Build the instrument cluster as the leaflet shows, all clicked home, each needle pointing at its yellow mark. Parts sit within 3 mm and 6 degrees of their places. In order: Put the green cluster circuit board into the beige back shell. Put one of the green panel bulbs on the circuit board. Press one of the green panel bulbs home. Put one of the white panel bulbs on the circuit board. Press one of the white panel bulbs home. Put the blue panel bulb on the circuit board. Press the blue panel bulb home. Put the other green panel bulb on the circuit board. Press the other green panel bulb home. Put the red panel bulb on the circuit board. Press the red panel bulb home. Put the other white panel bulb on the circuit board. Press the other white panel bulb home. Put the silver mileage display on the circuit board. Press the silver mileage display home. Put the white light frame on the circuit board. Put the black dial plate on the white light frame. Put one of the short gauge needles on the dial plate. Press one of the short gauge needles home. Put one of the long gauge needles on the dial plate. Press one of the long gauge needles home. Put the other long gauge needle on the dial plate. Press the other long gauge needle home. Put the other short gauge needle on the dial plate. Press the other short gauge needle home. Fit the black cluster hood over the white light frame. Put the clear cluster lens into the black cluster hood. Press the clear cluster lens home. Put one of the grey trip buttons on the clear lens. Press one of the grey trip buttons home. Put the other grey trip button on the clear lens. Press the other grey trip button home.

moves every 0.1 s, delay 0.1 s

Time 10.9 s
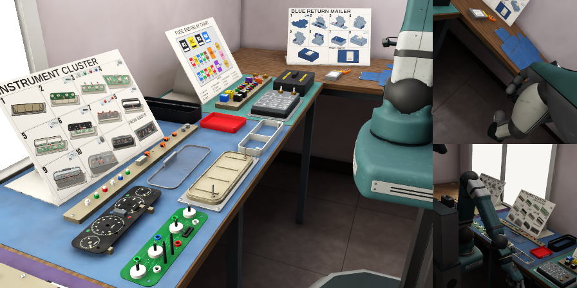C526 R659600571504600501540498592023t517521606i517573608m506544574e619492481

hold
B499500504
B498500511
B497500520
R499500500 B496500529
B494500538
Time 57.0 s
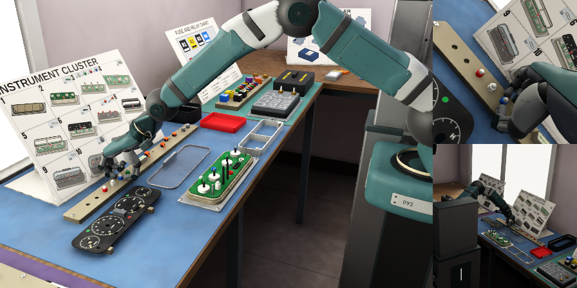C526 R441631465498600500403498524009t518530606i518563607m507544574e540528445

Rt500504500i500495500
R501502500t500502500i501495500
Ri501495500
Rt500498500i500499500
Rt500500498i500498498m500500498
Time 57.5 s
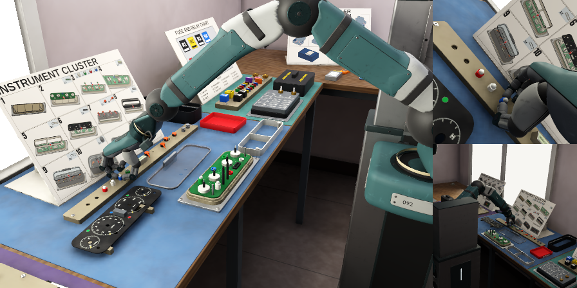C526 R441631465498600501403498524002t517534607i519558608m507544574e540527445

Rt501503497i501496497m500500497
R501500500
R501492500t501505499i501495499m500500497
R503483500m500500497
R515477501500501500500m500500497
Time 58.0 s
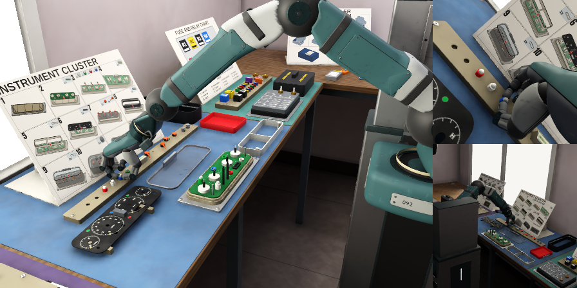C526 R441629465498600500403498524001t518535605i519557607m507544570e542526444

R529476503500502500500t500505498i500494497m500500497
R540482504500502501500m500500497
R546490504500503501500m500500497
R549497505500503501500
R550499506500504501500m500500497
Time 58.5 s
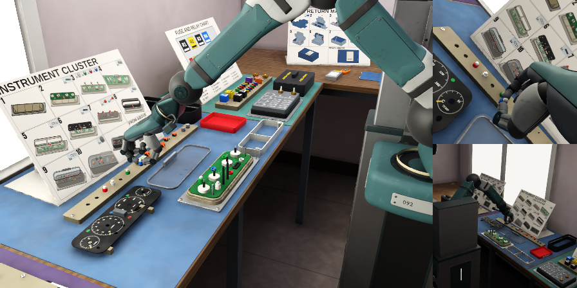C526 R459620467496600501404496528001t518535606i518557608m507544566e556511443

R551500505500504500500
R551500506500504500500
R550500506501504500500i501494497m500501499
R549501506501504501500
R543504505500504500500
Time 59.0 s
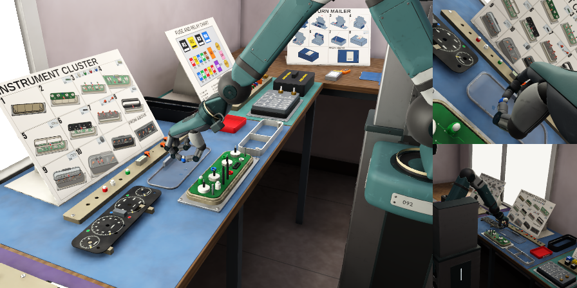C526 R486620470494600502406494535001t518535606i518557608m507544563e571501442

R535506504500504500500
R523509503500503500500
R513510503
R505507502
hold
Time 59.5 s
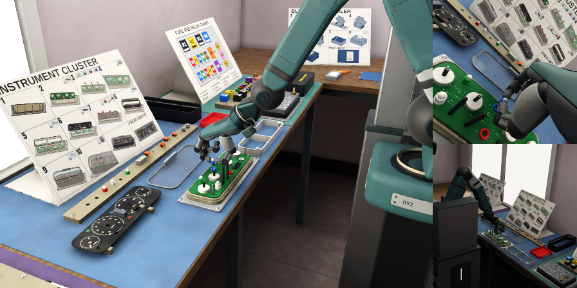C526 R499624471493600503409493540001t518535606i518557608m507545563e574500443

hold
R500503501
R500507501
R500508501
R500506500
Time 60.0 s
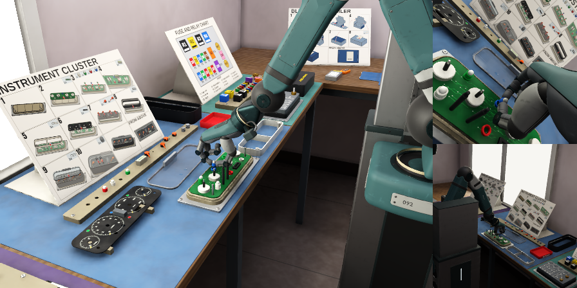C526 R499626471494600503408493540001t518535606i518557608m507545563e572501443

R500503500
hold
hold
Rt501504499i501495498
Rt500501499i500498499
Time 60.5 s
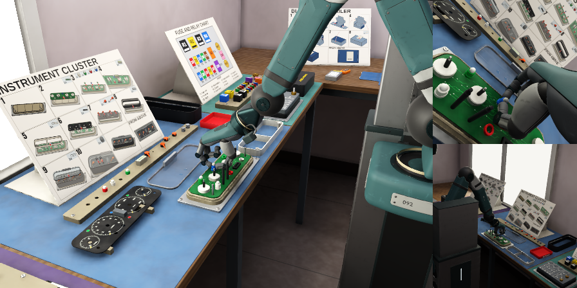C526 R499627471494600503408493540001t518535606i518557608m507545563e572501444

Rt500499500i500501500
Rt500496501i500503500
Rt500495502i500504500
Rt500495501
Rt500499499i499504500m500500501
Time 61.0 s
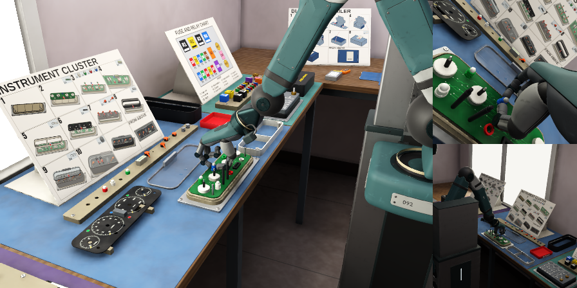C526 R499627471494600503408493540007t518531607i518560608m507545563e572501444

Rt500500499m500499505
R500498500m500499506
R500490500m500500506
R498483501500500499500m499500506
R486484506498500497500m499500505
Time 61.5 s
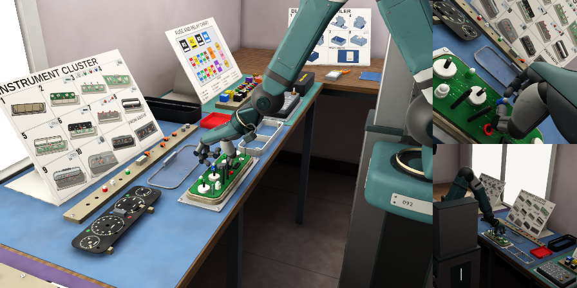C526 R499624471494600503408493540009t518530606i518564608m507544569e574499443

R475490510497500495500m500500504
R479503508498500495500m500500502
R490513504
R497515501m500500501
R499512500500500500500
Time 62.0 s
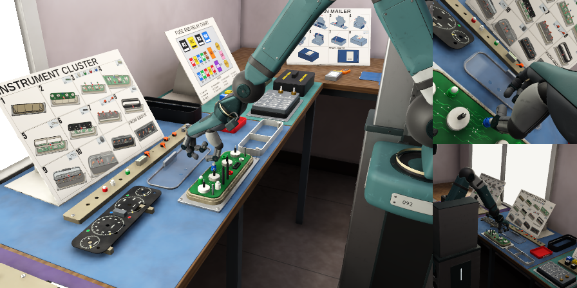C526 R491624474500600500408500540009t518530606i518564608m506544574e569503445

R501510500t500500501
R501509500
Rt501499502
hold
hold
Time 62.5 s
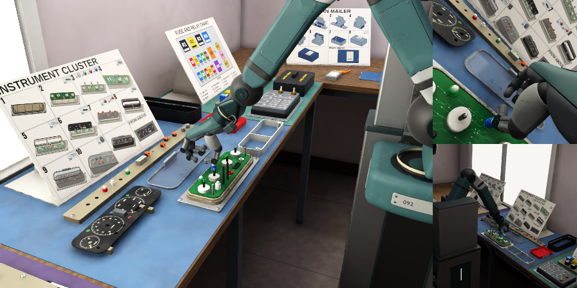C526 R491625475501600500408501540008t517531605i518564608m506544574e568503445

R501499500t502498503
R498490500
R485483499501498502500
R470480498501497501500t500500499
R458487497500496501500
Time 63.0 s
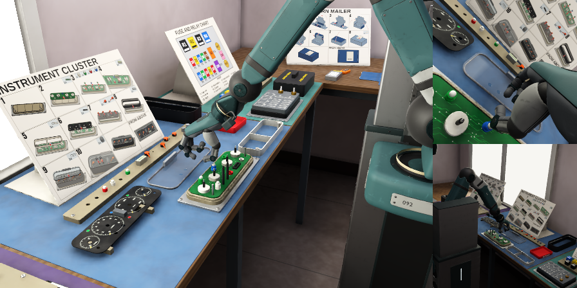C526 R487620474500600500408500538010t518529608i518564608m506544574e569502444

R452493497500496501500
R450498496500496501500t499501499
R450500496500496501500
R450502495500496501500
R452504495500497501500
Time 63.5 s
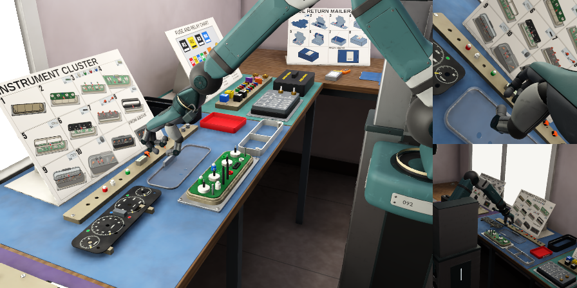C526 R462618473500600500405500531009t517530606i518564608m506544574e555512445

R458509496500497501500
R467514497
R480515498500499502500
R491513498
R497507499
